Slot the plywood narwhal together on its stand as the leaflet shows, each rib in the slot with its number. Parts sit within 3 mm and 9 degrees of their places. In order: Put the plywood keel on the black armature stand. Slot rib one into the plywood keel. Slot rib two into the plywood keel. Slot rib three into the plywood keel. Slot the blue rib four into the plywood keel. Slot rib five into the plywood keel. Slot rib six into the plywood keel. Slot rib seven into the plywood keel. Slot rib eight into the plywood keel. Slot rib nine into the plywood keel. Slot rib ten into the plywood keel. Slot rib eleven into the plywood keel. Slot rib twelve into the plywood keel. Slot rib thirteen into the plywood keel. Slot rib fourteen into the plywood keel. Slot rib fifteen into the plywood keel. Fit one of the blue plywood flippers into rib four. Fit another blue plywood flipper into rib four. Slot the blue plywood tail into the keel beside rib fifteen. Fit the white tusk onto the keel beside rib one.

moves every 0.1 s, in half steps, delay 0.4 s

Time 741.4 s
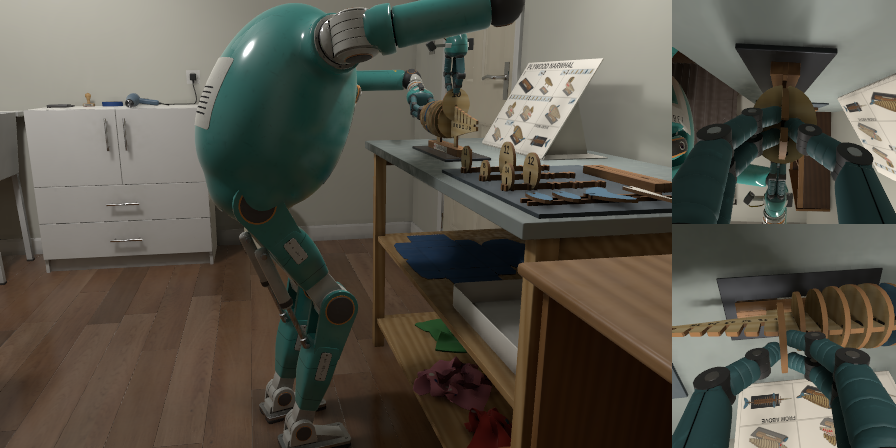C514 R582510662503600507486493599000t500491644i512508646m488508646e589463584 L574529725513546412599499514000t500509645i512492646m488492646e492501774

hold
R500500500500500500500
hold
Rt500518491i500482491m500483492
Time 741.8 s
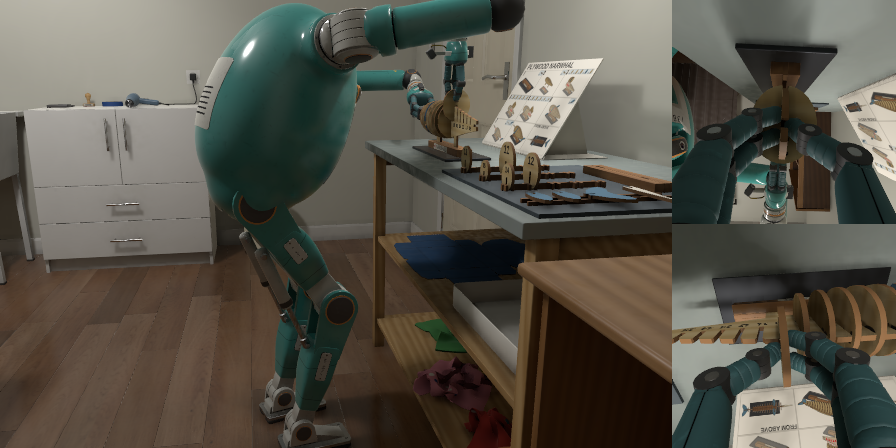C514 R582514661503600507486494599000t500491644i512508646m488508646e589465584 L574529725513546412599499514000t500509645i512492646m488492646e492501774

L500500500
Rt500516492i500484492m500485493
Rt500507497i500493497m500494497
Rt500499500i500501500m500501500
Rt500498500i500502500m500502500
Rt500498500i500502500m500502500
hold
Rt500498500i500501500m500501500
Rt500496500i500505500m500504500
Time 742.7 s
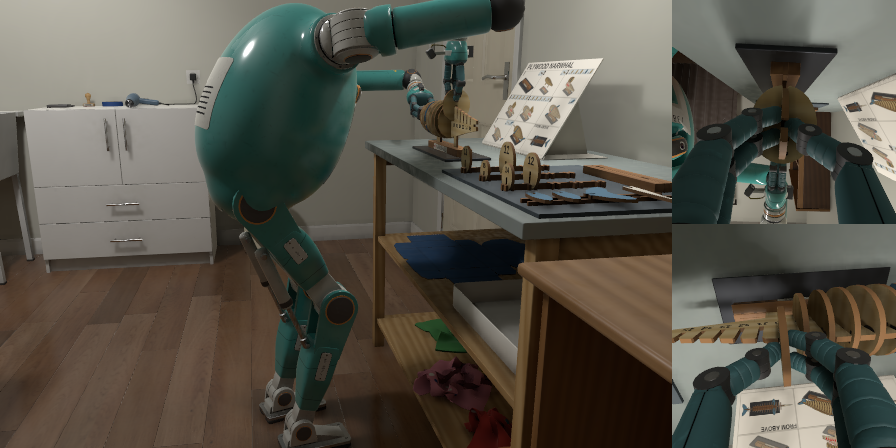C514 R582514661503600507486494599003t500490644i512510647m488510647e589465584 L574529725513546412599499514000t500509645i512492646m488492646e492501774

Rt500496501m500504500
Rt500496501
hold
R500492500m500501500
R500480500503500500500
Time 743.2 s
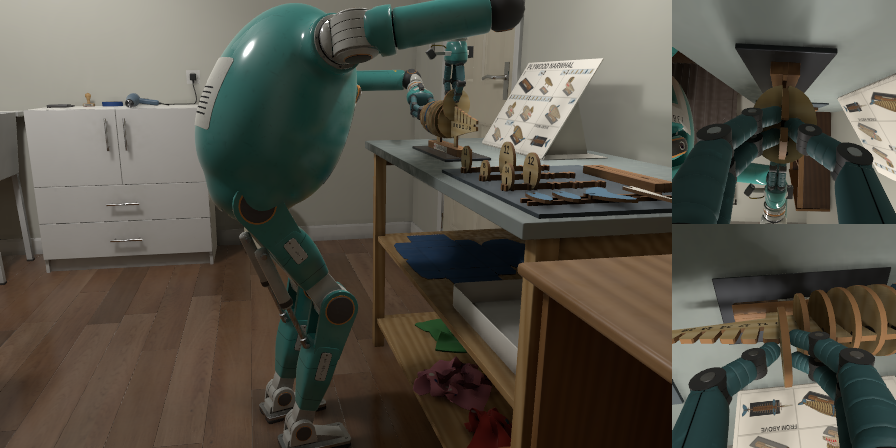C514 R582514661503600507486494599010t500486644i512513647m488513646e589465584 L574529725513546412599499514000t500509645i512492646m488492646e492501774

R500470500504500502500
R500468500504500502500
R500466500504498502500
R498466501506498501500
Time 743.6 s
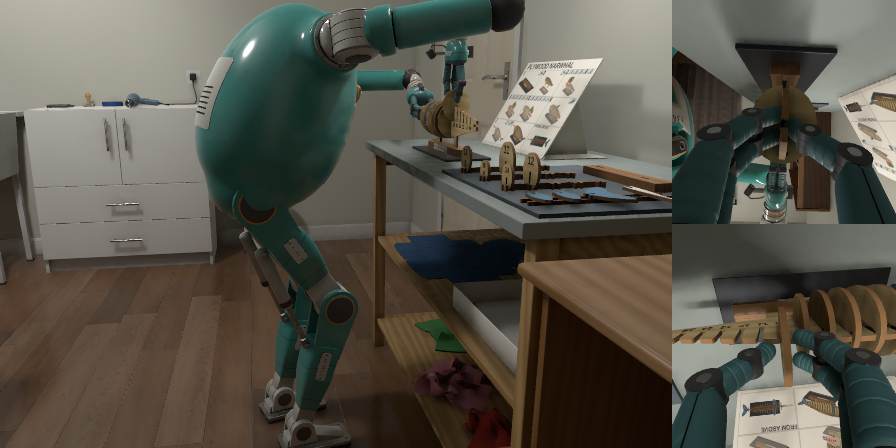C514 R582514661503600507486494599015t500484645i512516647m488515647e589465584 L574529725513546412599499514000t500509645i512492646m488492646e492501774

R498476511508500504500
R497490522511500505500
R498498521510498503500
hold
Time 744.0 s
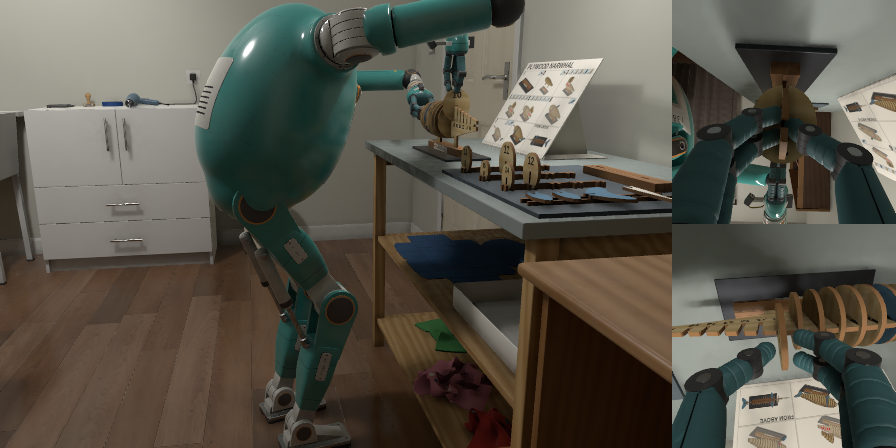C514 R581507661501599510486490599015t500484645i512516647m488516647e589463583 L574529725513546412599499514000t500509645i512492646m488492646e492501774

hold
hold
hold
hold
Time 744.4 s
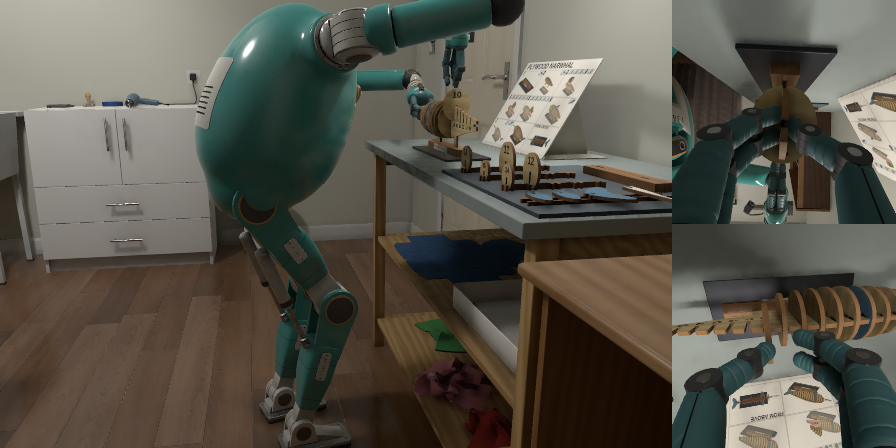C514 R581504665499599516485484598015t500484645i512516647m488516647e589463583 L574529725513546412599499514000t500509645i512492646m488492646e492501774

R500502500
hold
R500502500
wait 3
R500504500
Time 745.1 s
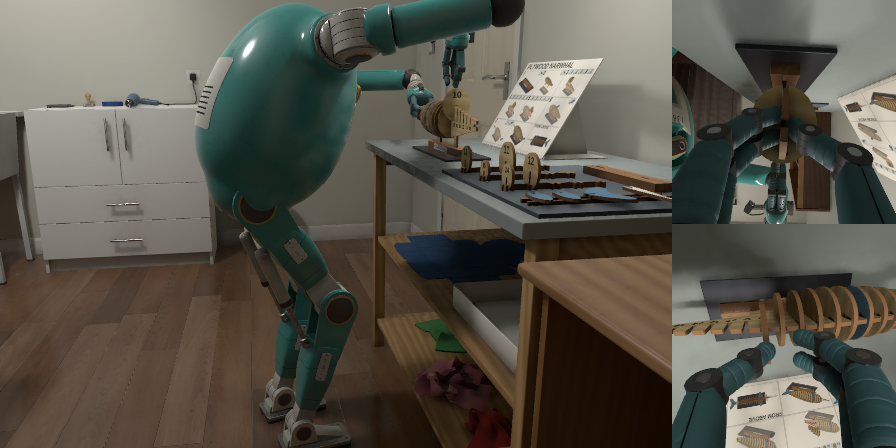C514 R581504665499599517485483597015t500484645i512516647m488516647e589463583 L574529725513546412599499514000t500509645i512492646m488492646e492501774

R502508499
R502510499
R500514500t500498501
R500518500
R500522500
R501500502t500496502
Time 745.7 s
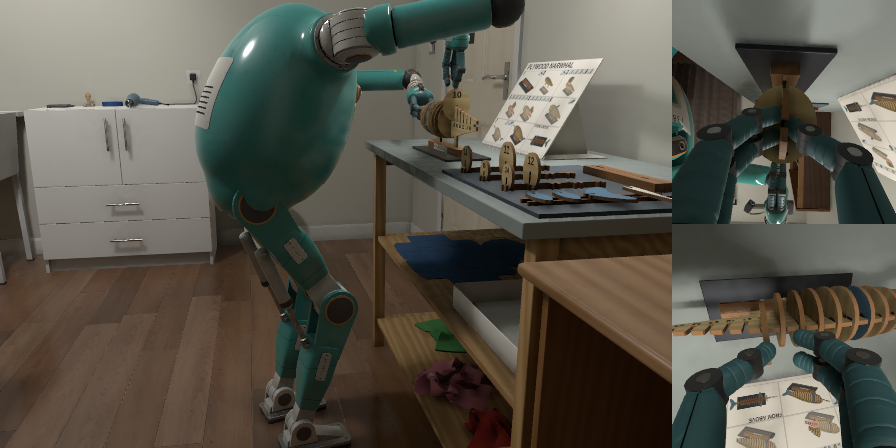C514 R581504665499599517485483597014t500485645i512516647m488516647e589463582 L574529725513546412599499514000t500509645i512492646m488492646e492501774

Rt500494503
L501500502
Rt500496502
hold
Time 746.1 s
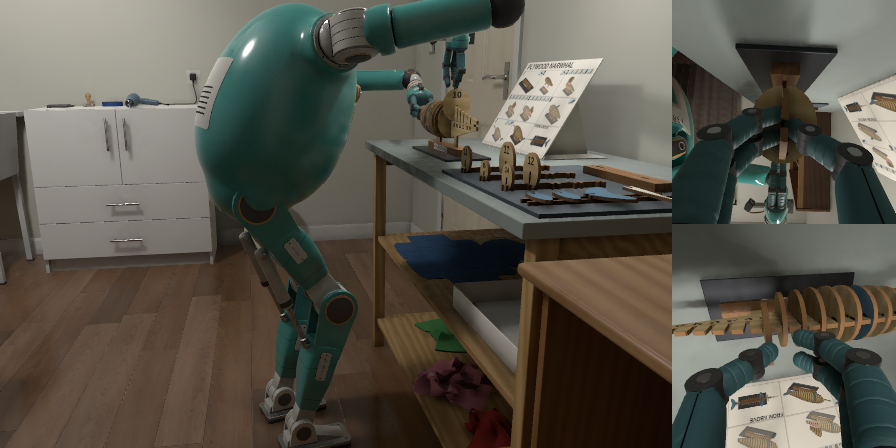C514 R581505664499599517485483598012t500487644i512516647m488516647e589463582 L574529725513546412599499514000t500509645i512492646m488492646e492501774

hold
R498498501t500496501
R500494500498500501500
R501498494494500499500t500498500
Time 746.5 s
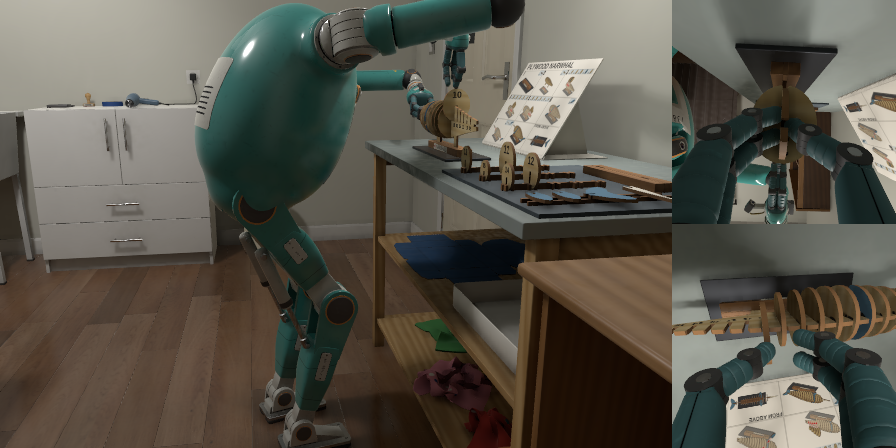C514 R581504665499599517485483597015t500483646i512516647m488516647e589463583 L574529725513546412599499514000t500509645i512492646m488492646e492501774

R505508489490500497500t500502499
R507516485488500497500
R505518486487502499500t500505499i500497499m500498500
R501520492t500504499i500496499m500497499
R500522497497500500500t500503500i500496500m500497500
